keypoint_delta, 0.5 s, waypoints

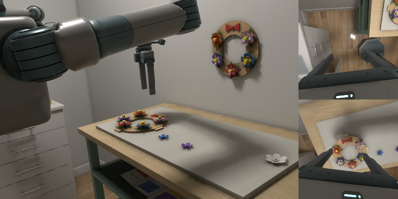R -28 239 1189, 0 100 0, 26 0 -97, 128. L -522 127 1357, 0 100 0, 67 0 -74, 128. Base. Camera 401, -2 23 97, 100 9 0

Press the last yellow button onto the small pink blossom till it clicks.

done
